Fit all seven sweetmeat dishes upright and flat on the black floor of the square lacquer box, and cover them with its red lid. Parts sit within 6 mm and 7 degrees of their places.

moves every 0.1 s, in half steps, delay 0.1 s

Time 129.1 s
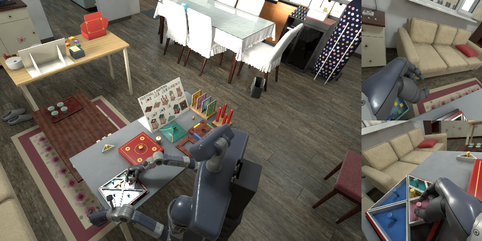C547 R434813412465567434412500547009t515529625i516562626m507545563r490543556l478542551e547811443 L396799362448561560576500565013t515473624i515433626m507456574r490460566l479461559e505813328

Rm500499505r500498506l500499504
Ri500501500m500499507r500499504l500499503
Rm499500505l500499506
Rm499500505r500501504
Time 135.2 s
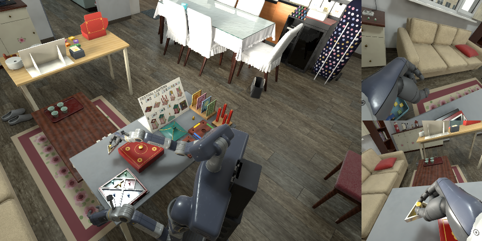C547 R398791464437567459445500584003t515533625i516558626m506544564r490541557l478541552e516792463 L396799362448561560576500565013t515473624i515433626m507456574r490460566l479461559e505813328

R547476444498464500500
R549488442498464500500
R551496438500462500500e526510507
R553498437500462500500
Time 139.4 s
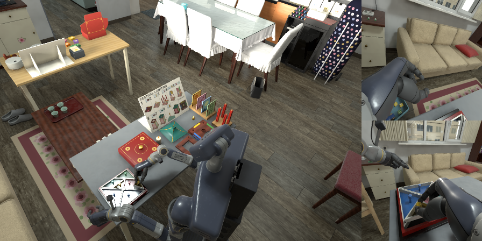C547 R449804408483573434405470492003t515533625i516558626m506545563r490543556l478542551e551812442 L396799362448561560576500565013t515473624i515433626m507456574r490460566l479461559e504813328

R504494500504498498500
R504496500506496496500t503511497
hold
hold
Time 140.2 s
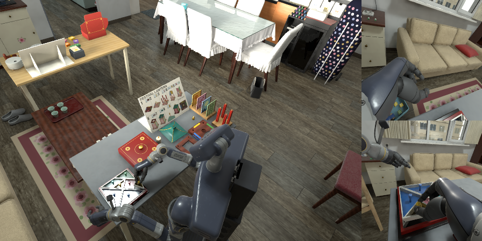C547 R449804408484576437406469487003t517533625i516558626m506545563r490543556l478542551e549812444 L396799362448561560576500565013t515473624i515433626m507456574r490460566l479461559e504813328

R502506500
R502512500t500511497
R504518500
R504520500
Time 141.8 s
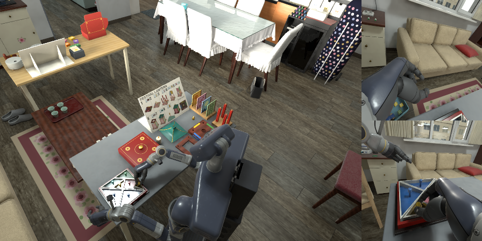C547 R448810409487577437406470483004t516533625i517557626m506545563r490543556l478542551e550812443 L396799362448561560576500565013t515473624i515433626m507456574r490460566l479461559e504813328

R494506504
R498506502
R500506500500500498500
hold
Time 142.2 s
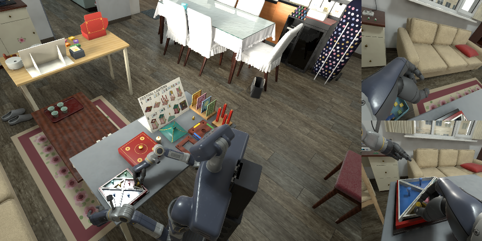C547 R447811409491577437405474482004t517532625i517557626m506545563r490543556l478542551e547811447 L396799362448561560576500565013t515473624i515433626m507456574r490460566l479461559e504813328

hold
R504506496
R506508494
R508508490
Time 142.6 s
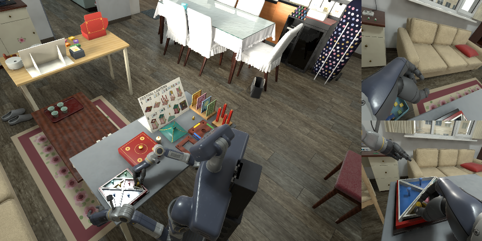C547 R447811409491577437405474482003t517533625i516557626m506545563r490543556l478542551e547811447 L396799362448561560576500565013t515473624i515433626m507456574r490460566l479461559e504813328

R508510490
R508510490
R506508492502498498500
hold
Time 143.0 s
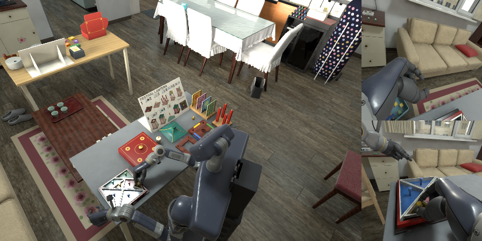C547 R448811409491577437405474482003t516535625i516559627m506545563r490543556l478542551e548811446 L396799362448561560576500565013t515473624i515433626m507456574r490460566l479461559e504813328

hold
R504510494
R502512496
R502514496
R502514496t499509497e502498506
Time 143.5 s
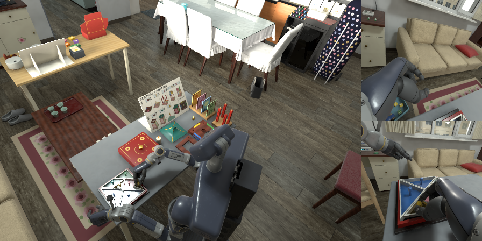C547 R448811409491577437405474482003t517535625i516559627m506545563r490543556l478542551e548811446 L396799362448561560576500565013t515473624i515433626m507456574r490460566l479461559e504813328

hold
hold
hold
R500514498
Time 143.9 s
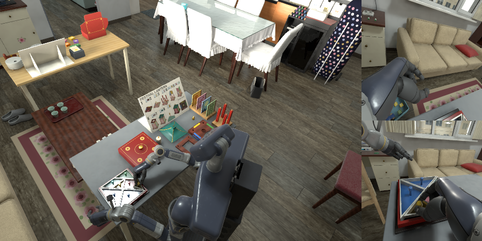C547 R448812408491577437405474481003t516535624i516559627m506545563r490543556l478542551e548811447 L396799362448561560576500565013t515473624i515433626m507456574r490460566l479461559e504813328

hold
R498514500
R498514502
hold
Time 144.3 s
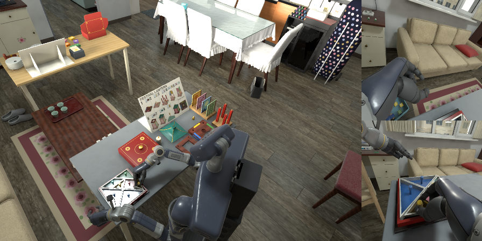C547 R448813408492578438405475481002t516535624i516558626m506545563r490543555l478542551e548811447 L396799362448561560576500565013t515473624i515433626m507456574r490460566l479461559e504813328

hold
hold
hold
R500500502506498496500
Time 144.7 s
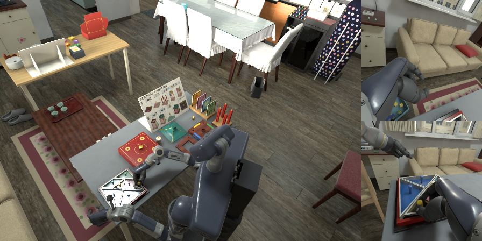C547 R448813409492578438405475481000t517536624i517556626m506545562r490543555l478542551e548811447 L396799362448561560576500565013t515473624i515433626m507456574r490460566l479461559e504813328

R498500502510498493500
R496498504512498491500
R498498502512496491500
R498498502508498496500t498507498i501493497m500500501r500500501
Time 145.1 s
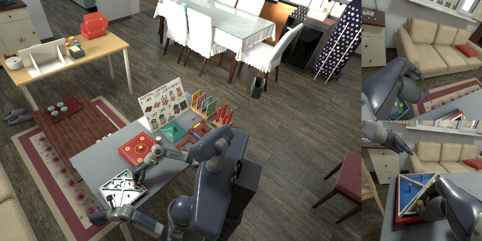C547 R447813409498582443404482478000t517536624i517555625m506545562r490543556l478542551e544809451 L396799362448561560576500565013t515473624i515433626m507456574r490460566l479461559e504813328

Rt498506498i500495498
R502500502502500500500t498507498i501494498l500499501
Rt499507498i501494498
Rt500505498
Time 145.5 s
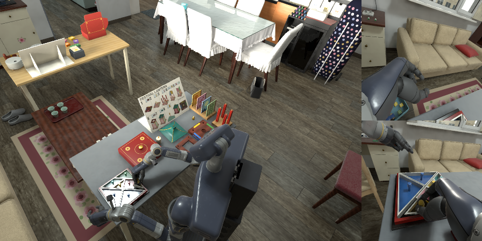C547 R447813409499584446404484477000t515537623i516554625m506545563r490543556l478542551e542808452 L396799362448561560576500565013t515473624i515433626m507456574r490460566l479461559e504813328

Rt500504499i500496499l501500500
R502500498t501502500i500499500m500499502r500500501l501500501
R504500496m500499503r500499502l501499502
R508502492m500499503r500499503
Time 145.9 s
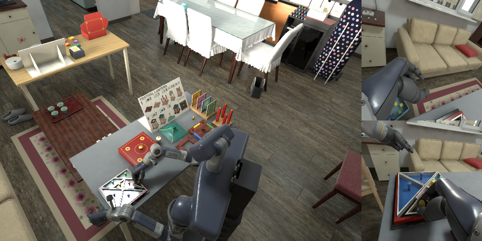C547 R447814409499584446404484476000t515538624i517553625m506545564r490543557l478541552e542808452 L396799362448561560576500565013t515473624i515433626m507456574r490460566l479461559e504813328

R510502493m500500502
R510502493
R506502494
hold
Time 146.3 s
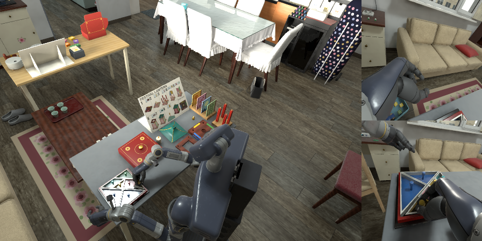C547 R449814408499584446404484476000t516538624i517553625m506544567r490542560l478540554e544809451 L396799362448561560576500565013t515473624i515433626m507456574r490460566l479461559e504813328

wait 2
Rt500501499m500500501l500500501
Rt500501500i500499500
Rt500499500i500501500m500500499l500500499
Rt500498500i500503500m500500499l500500499
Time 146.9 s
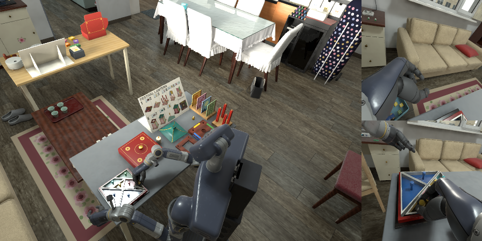C547 R449814408499584446404484476000t516538624i517553625m506544568r490542560l478540554e544809451 L396799362448561560576500565013t515473624i515433626m507456574r490460566l479461559e504813328

Rt500496500i500504500
Rt499494500i499506500
Rt499487501i498514500m500500502r500500502l501499502
Rt498484502i498516501m500501503l501499504
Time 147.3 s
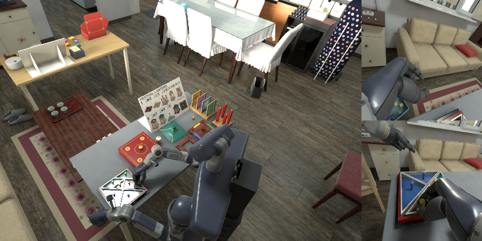C547 R449814408499584446404484476000t517538622i517554624m506544567r490542560l478540553e544809451 L396799362448561560576500565013t515473624i515433626m507456574r490460566l479461559e504813328

Rt498481502i498518501m500501504
Rt496480502i497518502m500500502r500500502l500500504
Rt495478503i497519503m500500502r500500502l500500502
Rt494476503i497521503m500500502r500500502l500500502
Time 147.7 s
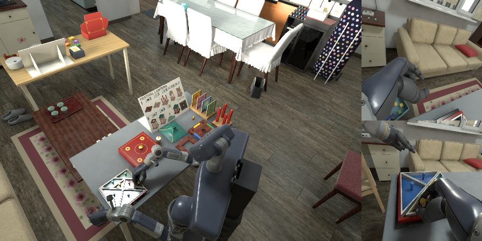C547 R449814408499584446404483476000t518536621i516558622m506545570r490542562l479539557e544809451 L396799362448561560576500565013t515473624i515433626m507456574r490460566l479461559e504813328

Rt494474504i497523504r500500502
Rt493472504i497524504
Rt492470503i496526504m500499501r500499501
Rt492469503i496528504r500499501
R504504500i496530504m500499501
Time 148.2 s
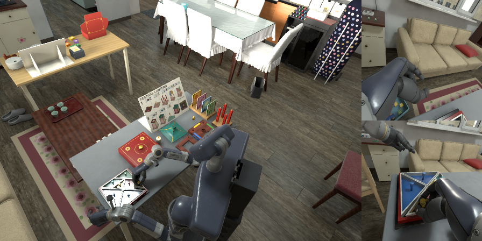C547 R449814408498584446404483477001t518536622i516558622m506545572r490542565l478539559e544809451 L396799362448561560576500565013t515473624i515433626m507456574r490460566l479461559e504813328

R504502500t491468502i496532503m500499501r500499501
R504500500t491467502i496533503
R504496500t490467502i496534503m500500501
R506490500t489466502i496535502
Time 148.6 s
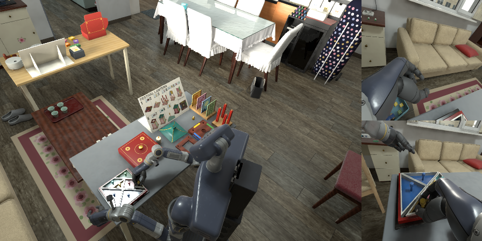C547 R449813408498584446404483477001t518536622i516559623m506543574r490540566l478539559e544809451 L396799362448561560576500565013t515473624i515433626m507456574r490460566l479461559e504813328

R508484500t489465502i497535501
R510478502t488464502i497535501
R510476504t489466501i498530500
R508476502t501490499i502501499
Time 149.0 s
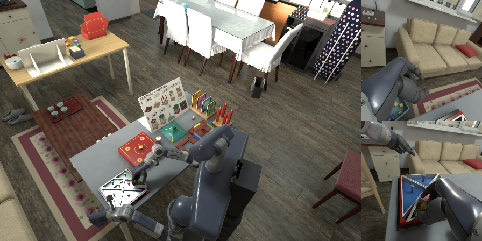C547 R450810408499584446404483477038t511513625i513588627m506544574r490540566l478539559e543809451 L396799362448561560576500565013t515473624i515433626m507456574r490460566l479461559e504813328

R506480500t507511500i503483499m500500499r500500499l501500499
R504486500t507519500i502479499m500500497r500500497l501500497
Rt504505501i501502500m499500500r500501500l500500501
Rt502507500i500501500m500500501r500500501
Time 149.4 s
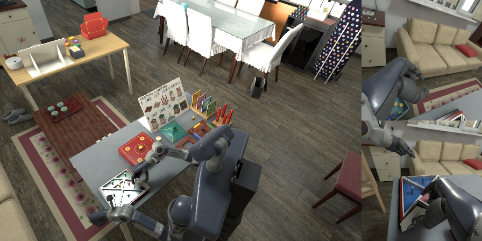C547 R451806408499584446404484477036t514511624i515580625m506544573r490540565l479539558e542808453 L396799362448561560576500565013t515473624i515433626m507456574r490460566l479461559e504813328

Rt501509500i500494500l500500502
Rt500509500i500490500
Rt500510500i500488500
Rt500501500i500498500
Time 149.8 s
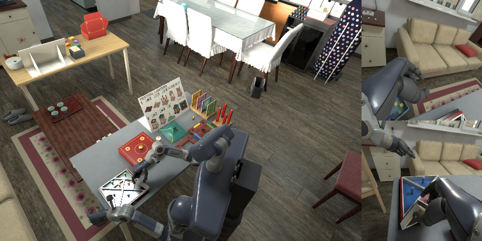C547 R451806408499584446404484476024t515521624i515576626m506544574r490540566l479539560e542808453 L396799362448561560576500565013t515473624i515433626m507456574r490460566l479461559e504813328

Rt500505499i500493499m500500498r500500498l500500499
Rt500503500i500495500m499500500r500501500l501500500
Rt500502499i500495499r500500499
Rt500498500i499500500m500500501r500500501l500500501
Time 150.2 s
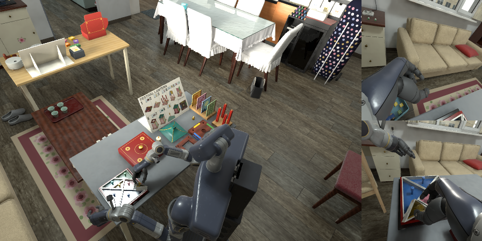C547 R450806408499584446404484476016t515526624i515569625m506544573r490540565l479539559e542808453 L396799362448561560576500565013t515473624i515433626m507456574r490460566l479461559e504813328

R502498500498500500500t499500500i500498500
R502500502492500500500t500505499i501494499m500500499r500500499l500500499
R500504504484500497500t500509499i501491498m500500497r500500497l501500497
R498508506476498495500t500500501i500499500m500500501r500500501l501500500
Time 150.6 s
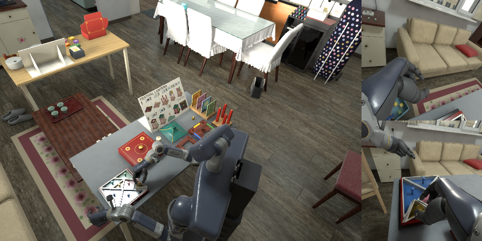C547 R451806408499583444404483477014t515527624i515566625m506544574r490540566l479539560e542808453 L396799362448561560576500565013t515473624i515433626m507456574r490460566l479461559e504813328

R498510508472498495500t500502500i500498500m500500501r499500500l500500499
R498510510472498495500t500496501i499505501m500500502r500500502l500500502
R498510508474498495500m500500501
R500510502480500497500
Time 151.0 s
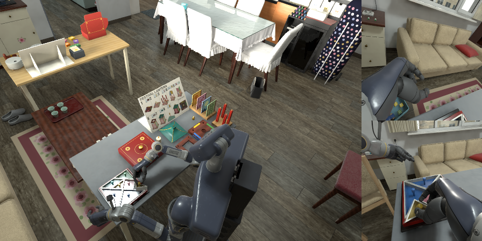C547 R450808409503572431404483478008t515530624i516563625m506543573r490540565l479539559e544809451 L396799362448561560576500565013t515473624i515433626m507456574r490460566l479461559e504813328

R500512498488500497500t500505500i500497500
R500510496t500505500i500497500
R502508494498500500500t500505500i500497500
R502504496t500504500i500497500
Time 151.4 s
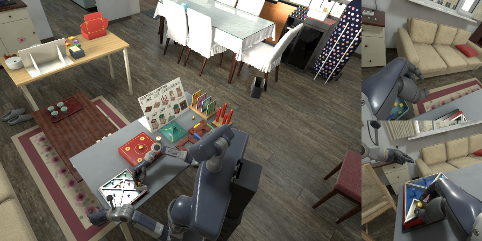C547 R449810409505563422403483480007t515531624i515564625m506543574r490540566l479539560e544809450 L396799362448561560576500565013t515473624i515433626m507456574r490460566l479461559e504813328

Rt500504500i500497500
Ri500496500
Rt499499500i500498500
Rt500504499i501497499m500500499l500500499
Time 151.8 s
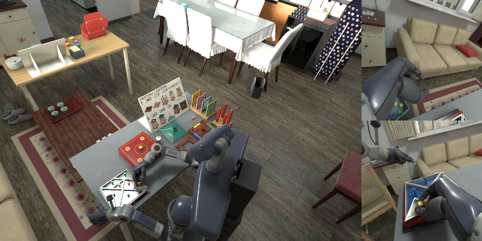C547 R449811409505562422403483480003t516534625i515561625m506543574r490540566l479539560e545810450 L396799362448561560576500565013t515473624i515433626m507456574r490460566l479461559e504813328

Rt500509497i501493497m500500497r500500497l500500497
R502498500l501500497
R502490500t501509497i501493498m500500497r500500497
R504482500m500500497r500500497l501501497
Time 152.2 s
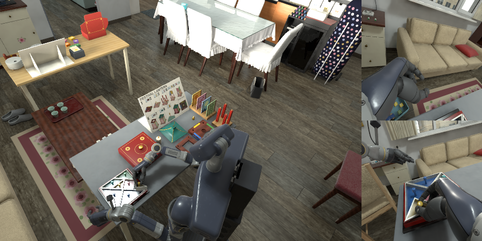C547 R449810409505562422403483480002t515535624i516560625m506544572r490540564l479539557e545810450 L396799362448561560576500565013t515473624i515433626m507456574r490460566l479461559e504813328

R504476498502500500500m500500497r500500497
R504474498506502498500m500500497
R504474496514506497500i501492498m500500497r500500497l500500498
R502476494520510495500
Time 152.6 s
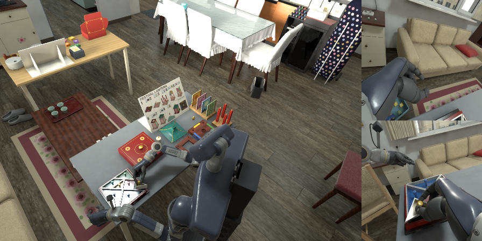C547 R450806409505564423403484481001t515536624i516561625m507544569r490540561l479540555e544809451 L396799362448561560576500565013t515473624i515433626m507456574r490460566l479461559e504813328

R500480496520510495500m500500497r500501497l500500498
R500486496516508495500
Rm500500497l500501498e491492516
Rr499501499
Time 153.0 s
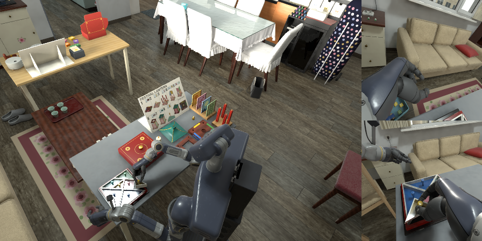C547 R449802408503574432402490486002t515536624i516561625m507544565r491541558l479540553e541808453 L396799362448561560576500565013t515473624i515433626m507456574r490460566l479461559e504813328

hold
R502498500t501507498m500501499r499501499l500501499
R502498500502502500500
R500498498510506501500
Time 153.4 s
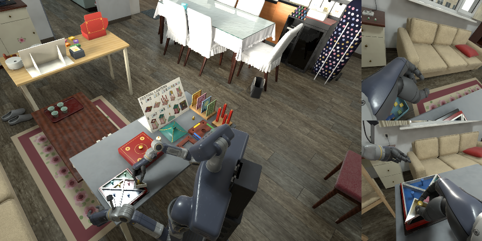C547 R449802408503574433401491486002t515536624i516561625m507544563r490542557l478541551e541807455 L396799362448561560576500565013t515473624i515433626m507456574r490460566l479461559e504813328

R500500494516508499500r500501499
R498500494524512497500
R498502494528518495500
R496504492530520498500
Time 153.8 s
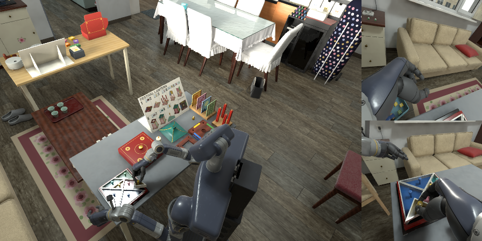C547 R449803408500582442401493491002t516536624i516560625m507545563r490542556l478542551e539806455 L396799362448561560576500565013t515473624i515433626m507456574r490460566l479461559e504813328

R496506492530518498500
R496506494524514497500
R496506496518512499500
R500502498512506501500
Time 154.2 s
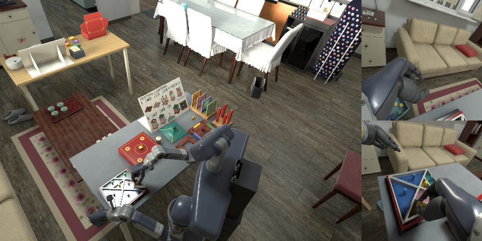C547 R447805407495592461400496504002t516536624i516560625m507545563r490543556l478542550e533804456 L396799362448561560576500565013t515473624i515433626m507456574r490460566l479461559e504813328

R502500498
R502498500500500500500
hold
R502500500
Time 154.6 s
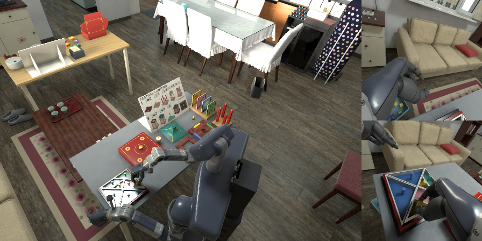C547 R447805407494594465400496506002t516536624i516560625m507545563r490543556l478542550e532804456 L396799362448561560576500565013t515473624i515433626m507456574r490460566l479461559e504813328

R502506500504498502500
R502510500506498502500
R504508500
R504508500
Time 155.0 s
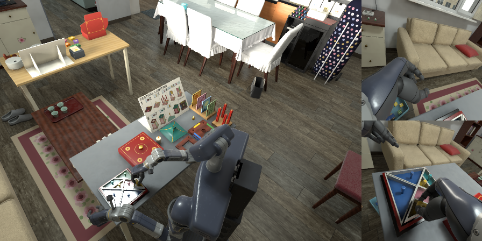C547 R447807407493594468400495505002t516536624i516560625m507545563r490543556l478542550e532804456 L396799362448561560576500565013t515473624i515433626m507456574r490460566l479461559e504813328

R502508500
R502510498
R502510498
R502510500
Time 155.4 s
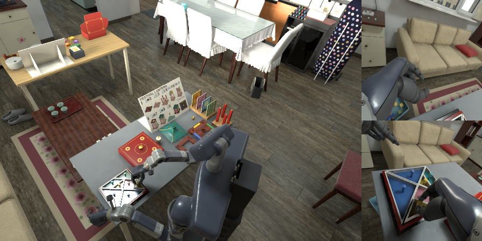C547 R447809407494594468400495505002t516536624i516560625m507545563r490543556l478542550e534805455 L396799362448561560576500565013t515473624i515433626m507456574r490460566l479461559e504813328

hold
hold
R502500500
R502506498502500502500
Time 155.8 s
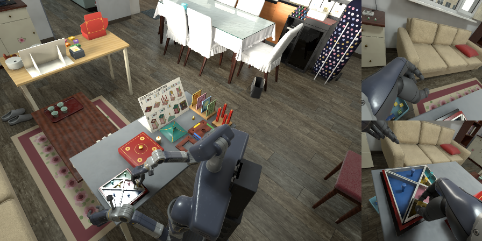C547 R447810407493594468400495505002t516536624i516560625m507545563r490543556l478542550e535806454 L396799362448561560576500565013t515473624i515433626m507456574r490460566l479461559e504813328

R502512498
R504514498
R506512498
R506506500
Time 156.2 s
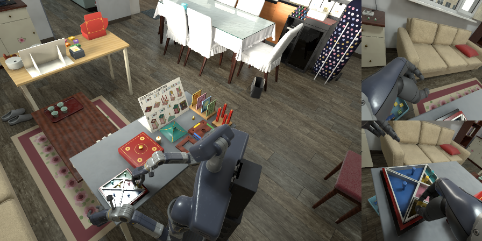C547 R447813407493595468400494505002t516536624i516560625m507545563r490543556l478542550e537807453 L396799362448561560576500565013t515473624i515433626m507456574r490460566l479461559e504813328

R504502500
R502502500
hold
R502500500502500500500
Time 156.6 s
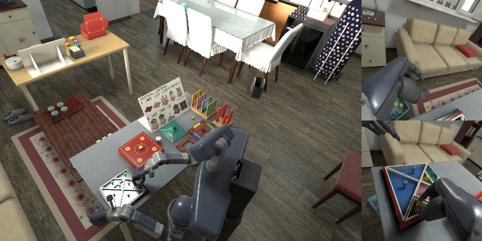C547 R448814407493595468400494505002t516536624i516560625m507545563r490543556l478542550e538807452 L396799362448561560576500565013t515473624i515433626m507456574r490460566l479461559e504813328

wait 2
Rt501505499i501494498
Rt500502500i500498500
Rt500499500i500501500
Rt500498500i500502500
Rt500497500i500503500
Rt500496500i500504500
Rt500495500i500504500m500498503r500500503l500499503
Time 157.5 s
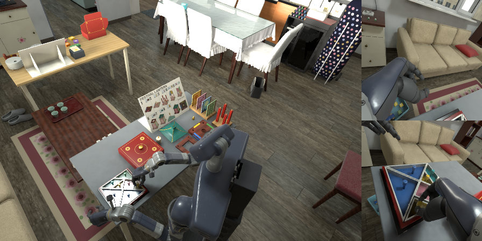C547 R448814407493595469400494505006t516533624i516562625m507545563r490543556l478542550e538807452 L396799362448561560576500565013t515473624i515433626m507456574r490460566l479461559e504813328

Ri499503500m500497505r500499503
Rm500501507r500498507l501498506
Rt499498500r500499503l500499503
Rm499502505r500500502
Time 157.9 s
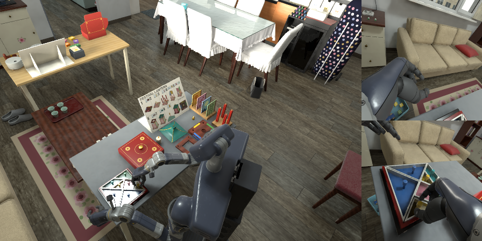C547 R448814407493595469400494505011t516529624i515566625m507543568r490541559l478540554e538807452 L396799362448561560576500565013t515473624i515433626m507456574r490460566l479461559e504813328

R502498500m499500502r500500502l501499503
Rm500500502
Rm500500502
Rr500500502l500500502
R502498500r500500502
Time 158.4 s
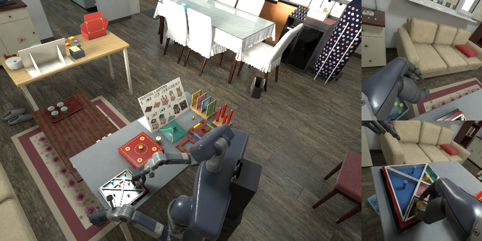C547 R448814407493595469400494505014t515527624i515567625m506544573r490541564l479539558e538807452 L396799362448561560576500565013t515473624i515433626m507456574r490460566l479461559e504813328

R500490500498500500500m500499501
R500482500496502500500r500499501
R496472504490506499500
R490466505482510501500
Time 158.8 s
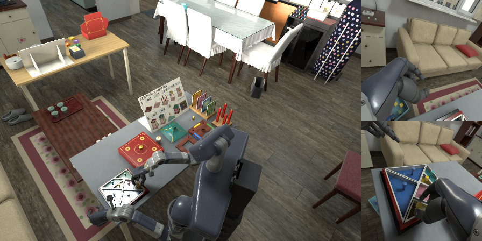C547 R447811407493594467400494506013t515527624i515567625m506544574r490540566l479539560e537807453 L396799362448561560576500565013t515473624i515433626m507456574r490460566l479461559e504813328

R484466509476516501500
R482470509472518501500
R475478511470518502500e504502500
R471488513470520504500e508504496
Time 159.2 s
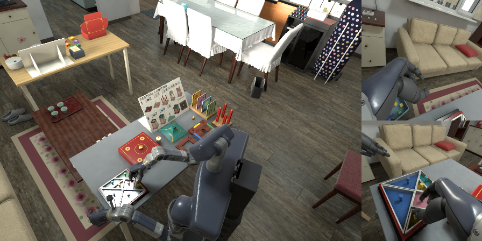C547 R443804408487586451402496519013t515527624i515567625m506543574r490540566l479539560e535806453 L396799362448561560576500565013t515473624i515433626m507456574r490460566l479461559e504813328

R469500512470520504500
R469510510470520506500
R473518511474518507500
R480522509480514505500
